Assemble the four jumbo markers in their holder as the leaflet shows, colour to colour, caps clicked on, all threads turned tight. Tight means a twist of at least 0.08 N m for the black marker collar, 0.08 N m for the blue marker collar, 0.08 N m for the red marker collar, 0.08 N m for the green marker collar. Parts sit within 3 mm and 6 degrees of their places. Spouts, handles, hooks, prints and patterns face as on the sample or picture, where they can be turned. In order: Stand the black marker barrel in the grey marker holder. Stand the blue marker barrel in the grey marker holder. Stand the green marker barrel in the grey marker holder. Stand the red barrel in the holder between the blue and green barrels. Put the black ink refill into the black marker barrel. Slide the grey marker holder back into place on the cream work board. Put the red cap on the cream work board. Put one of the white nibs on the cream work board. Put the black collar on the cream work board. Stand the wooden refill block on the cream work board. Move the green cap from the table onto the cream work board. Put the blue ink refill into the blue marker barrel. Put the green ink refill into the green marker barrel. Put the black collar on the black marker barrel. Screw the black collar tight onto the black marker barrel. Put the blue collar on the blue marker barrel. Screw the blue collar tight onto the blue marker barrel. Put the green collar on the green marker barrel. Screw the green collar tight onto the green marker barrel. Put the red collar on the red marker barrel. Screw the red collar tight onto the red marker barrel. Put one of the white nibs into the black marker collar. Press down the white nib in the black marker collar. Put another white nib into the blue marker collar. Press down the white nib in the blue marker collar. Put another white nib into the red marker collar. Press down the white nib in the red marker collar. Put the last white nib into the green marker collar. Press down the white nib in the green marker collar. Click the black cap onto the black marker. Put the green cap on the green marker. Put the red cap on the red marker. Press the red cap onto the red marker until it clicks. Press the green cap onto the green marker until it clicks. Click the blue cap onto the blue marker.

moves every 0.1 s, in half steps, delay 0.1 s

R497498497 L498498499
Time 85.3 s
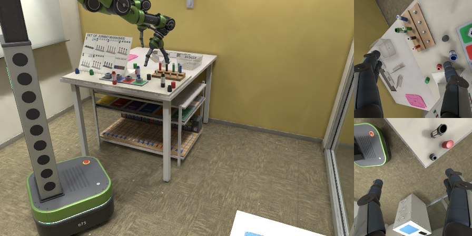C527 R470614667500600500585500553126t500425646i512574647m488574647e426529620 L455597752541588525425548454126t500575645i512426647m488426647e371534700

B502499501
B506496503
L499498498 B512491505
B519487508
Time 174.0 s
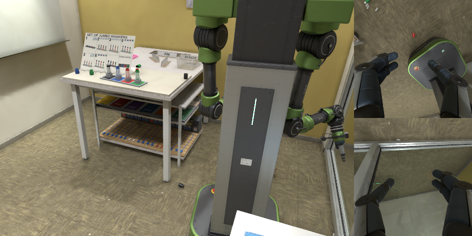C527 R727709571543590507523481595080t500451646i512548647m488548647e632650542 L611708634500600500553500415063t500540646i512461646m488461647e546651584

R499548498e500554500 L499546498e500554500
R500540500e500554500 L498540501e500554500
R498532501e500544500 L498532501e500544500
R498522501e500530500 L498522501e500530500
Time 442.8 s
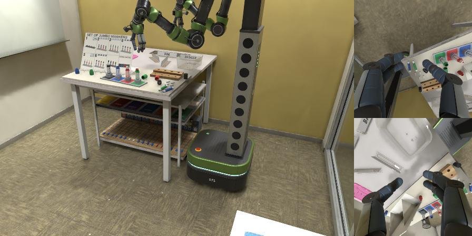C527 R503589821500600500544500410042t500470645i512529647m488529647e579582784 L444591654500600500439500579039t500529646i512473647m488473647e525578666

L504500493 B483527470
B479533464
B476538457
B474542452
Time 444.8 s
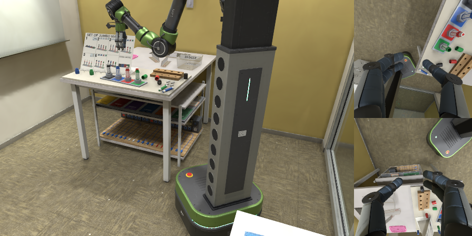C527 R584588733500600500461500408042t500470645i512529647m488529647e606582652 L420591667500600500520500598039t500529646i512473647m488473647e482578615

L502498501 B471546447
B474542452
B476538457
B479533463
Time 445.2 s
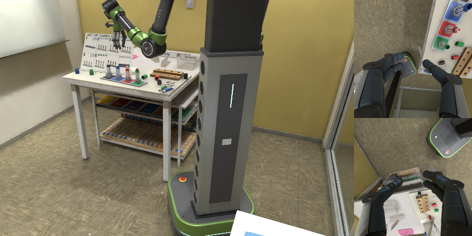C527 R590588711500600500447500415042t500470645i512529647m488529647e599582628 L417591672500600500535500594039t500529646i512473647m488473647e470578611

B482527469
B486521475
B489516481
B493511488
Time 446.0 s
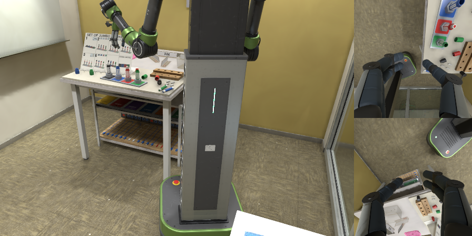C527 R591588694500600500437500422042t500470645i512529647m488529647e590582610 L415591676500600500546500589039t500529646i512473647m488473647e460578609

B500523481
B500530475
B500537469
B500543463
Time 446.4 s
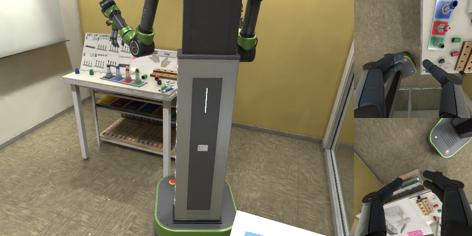C527 R590588690500600500433500426042t500470645i512529647m488529647e583582607 L413590682500600500551500586039t500529646i512473647m488473647e454578612

B501547459
B501552455
B502556451
B502560448
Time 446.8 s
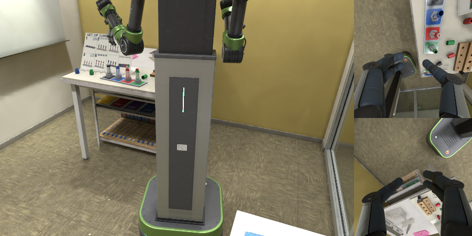C527 R583588683500600500425500434042t500470645i512529647m488529647e567582601 L407591696500600500561500579039t500529646i512473647m488473647e439578622

B502563446
B502565444
B502566443
B502566442
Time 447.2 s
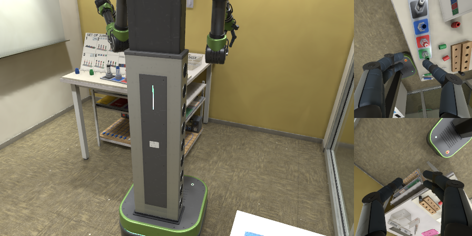C527 R574588675500600500415500447042t500470645i512529647m488529647e545582596 L402591716500600500573500569039t500529646i512473647m488473647e422578637

B502566443
B502565444
B502563446
B502560448
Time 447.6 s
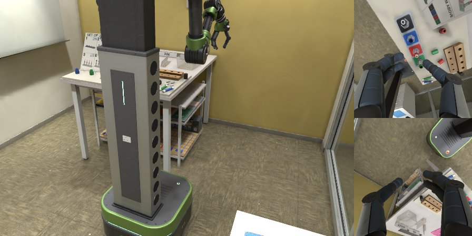C527 R563588668500600500407500462042t500470645i512529647m488529647e521582595 L400591737500600500583500555039t500529646i512473647m488473647e407578656

B502556451
B501552454
B501547459
B500542464
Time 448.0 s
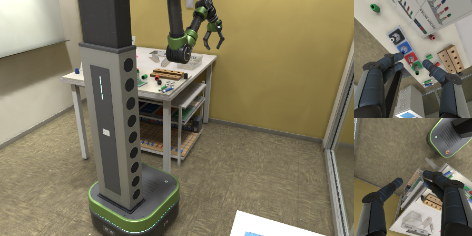C527 R552588663500600500403500476042t500470645i512529647m488529647e501582597 L401591756500600500591500543039t500529646i512473647m488473647e397578674

B500536469
B500530474
B500523480
B500516486
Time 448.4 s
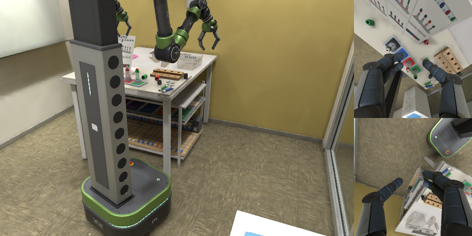C527 R545588661500600500401500486042t500470645i512529647m488529647e488582600 L404591768500600500594500534039t500529646i512473647m488473647e391578687

B500509492
hold
hold
hold
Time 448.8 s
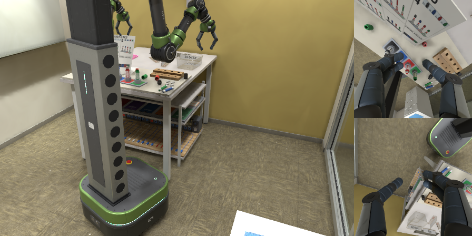C527 R543588660500600500401500489042t500470645i512529647m488529647e484582601 L405591771500600500595500531039t500529646i512473647m488473647e390578691

hold
hold
R504498499501516498500t500502501i500496500m500497500 L482504497500492500500
R512498499505532495500t500504501i500495500m500495500 L465510493500484500500
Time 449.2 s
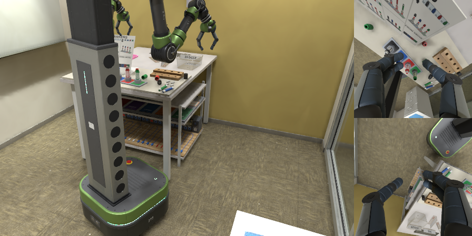C527 R544588660500600500401500489042t500470645i512529647m488529647e484582601 L405591771500600500595500531039t500529646i512473647m488473647e390578691

R524502496508556492500t500504500i500495500m500495500 L441518487500472500500
R531508493509572489500t500505500i500496500m500495500 L422524482500464500500
R535516490511586489500t500503499m500498499 L408528475500458500500
R540524487513592488500t500507498i500495499m500496499 L401532471500454500500
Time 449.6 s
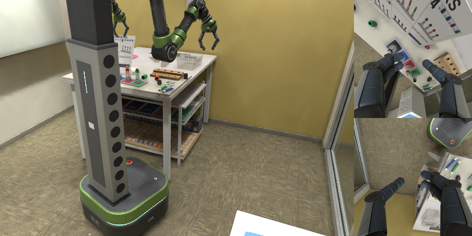C527 R547589660504600503401503514033t500474646i512524647m488524647e485582603 L397593770500600500590500543039t500529646i512473647m488473647e388579687

R551530490517594487500t500502500i500499500m500499500 L398532468500452500500
R565536495522594483500t500505499i500496499m500496500 L399532464500452500500
R579542501530592481500t500499501i500499500m500500501 L401532457500452500500
R586546505538590481500i500501500 L404530454501452502500
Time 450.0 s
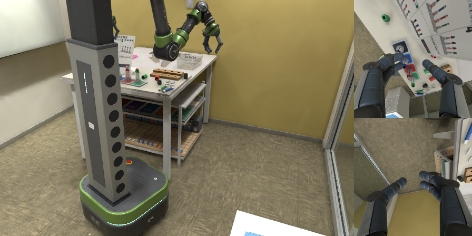C527 R555593659514599508422506563026t500478645i512521646m488522646e487581605 L381599766501600500576499565039t500529646i512473647m488473647e386581679

R585550508547586483500 L410528450501452502500
R577552510553584488500 L416526451499456502500
R563552512556580493500t500499500 L430522455499462502500
R554548514558580501500 L446516463501472502500
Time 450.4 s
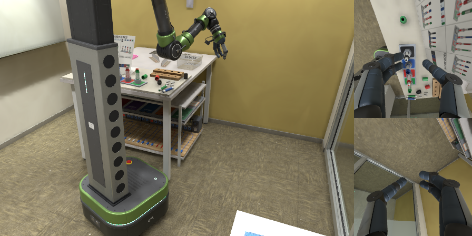C527 R569602661530593520462493592027t500478645i512521646m488521647e491580606 L365604759501600500556499583039t500529646i512473647m488473647e386583671

R541546514560580506500 L466508476501482502500
R532542512559580511500
R521542507556580516500
R513538503553582521500
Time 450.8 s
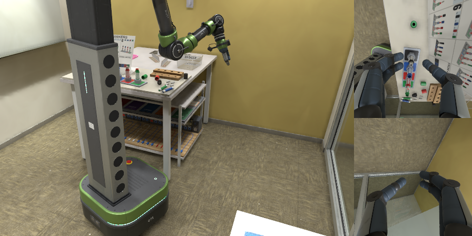C527 R577609663541585533505462592028t500477645i512522646m488521647e493580605 L358606754500600500544500590039t500529646i512473647m488473647e387583668

R505538496551582526500
R499536490545584529500
R491536484540584533500
R486536479537584537500
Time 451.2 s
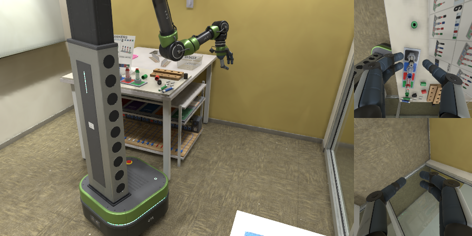C527 R578616664548580536549441565028t500477645i512522646m488521647e494580603 L358606754500600500544500590039t500529646i512473647m488473647e387583668

R479538470532584541500
R473540464527584544500
R466542453520584549500
R460542447516584550500
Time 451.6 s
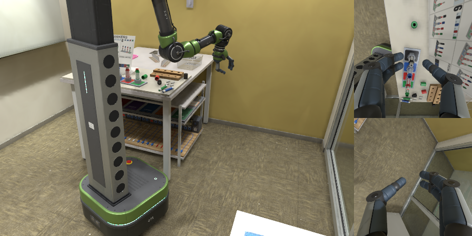C527 R576622660546584530582447521028t500477645i512522646m488521647e493580600 L358606754500600500544500590039t500529646i512473647m488473647e387583668

R450542439510584551500
R442542431504584553500
R431542422496584555500
R424540419493582556500
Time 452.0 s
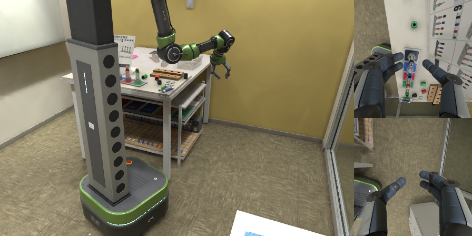C527 R568630651532593517593473475028t500477645i512522646m488521647e490581596 L358606754500600500544500590039t500529646i512473647m488473647e387583668

R421538424491580550500
R428532435491576542500
R446526453491568529500
R464518468493556519500
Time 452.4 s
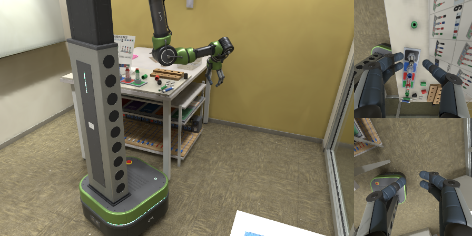C527 R555636638508600504576496435028t500477645i512522646m488521647e484583592 L358606754500600500544500590039t500529646i512473647m488473647e387583668

R481510484496536509500
R492504492
hold
hold
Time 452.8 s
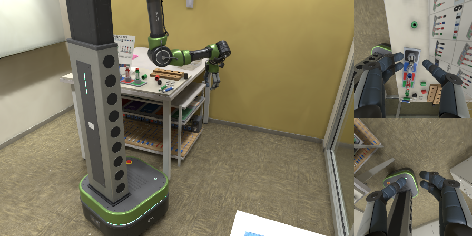C527 R550639635500600500558500418028t500477645i512522646m488521647e479583590 L358606754500600500544500590039t500529646i512473647m488473647e387583668

R499498498500500500500
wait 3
L499500498
hold
R499500498 L498500499
hold
hold
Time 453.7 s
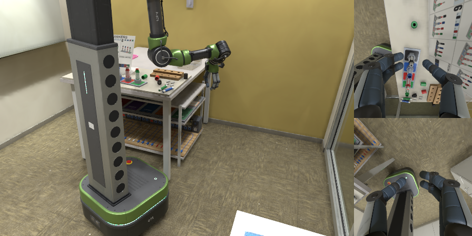C527 R550639634500600500557500418028t500477645i512522646m488521647e479583590 L358606754500600500544500590039t500529646i512473647m488473647e387583668

hold
hold
B499507505
B498519513
B496532522
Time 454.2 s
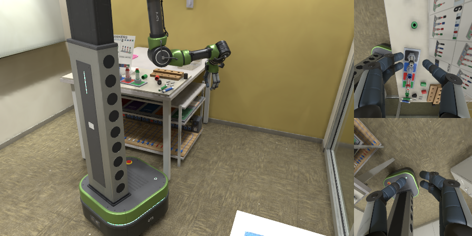C527 R550639635500600500558500418028t500477645i512522646m488521647e479583590 L357606754500600500544500590039t500529646i512473647m488473647e386583668

B494543529
B492552535
B491558539
B490559540
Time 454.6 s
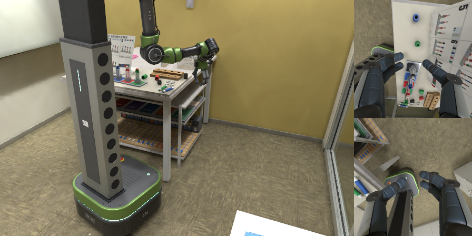C527 R532639655500600500564500423028t500477645i512522646m488521647e465583604 L331606758500600500536500593039t500529646i512473647m488473647e367583675

B491556539
B492551535
B493543530
B495532523
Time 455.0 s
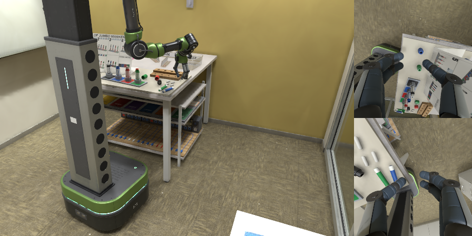C527 R505638680500600500572500431028t500477645i512522646m488521647e445583622 L293607760500600500525500597039t500529646i512473647m488473647e339583680

B497519514
hold
hold
hold
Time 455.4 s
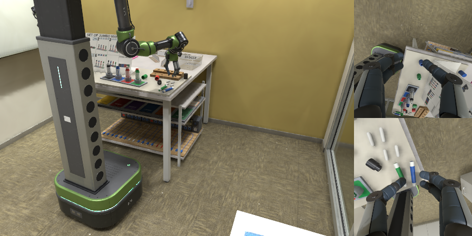C527 R493638689501600500576500434028t500477645i512522646m488521647e436583629 L277607759501600500521500598039t500529646i512473647m488473647e328583682

hold
hold
hold
hold
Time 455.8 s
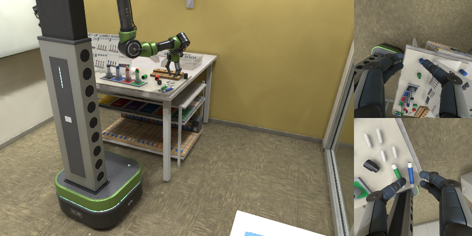C527 R495639689500600500575500434028t500477645i512522646m488521647e437583628 L280606758500600500521500598039t500529646i512473647m488473647e328583682

hold
hold
R501520498t500501500i500499500m500499500
R498540499t500502500m500497500
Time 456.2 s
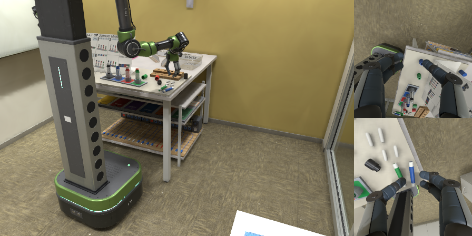C527 R494639689500600500575500434028t500477645i512522646m488521647e436583628 L279606759500600500521500598039t500529646i512473647m488473647e328583682

R496562499t500506498i500496499m500495498
R494576502500498500500t500501500i500499500m500498500
R496586501m500501500
R498588499
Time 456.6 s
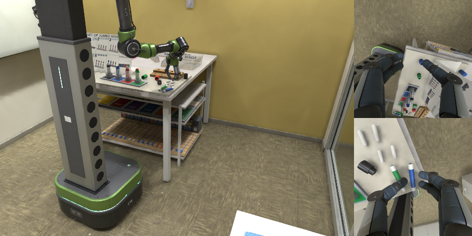C527 R494647689500600500576500434021t500481644i512519646m488518646e437583629 L279606759500600500521500598039t500529646i512473647m488473647e328583682

R499576498
R499560498
R499536498
hold
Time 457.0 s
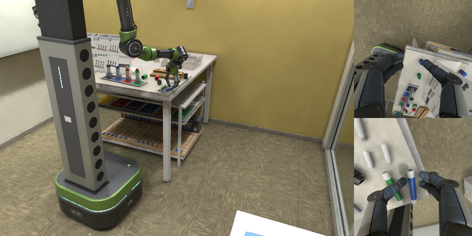C527 R493660689500600500576500435024t500479645i512520646m488520647e439583630 L279606759500600500521500598039t500529646i512473647m488473647e328583682

hold
R499502498
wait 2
Rt500504500i500496500m500496500
hold
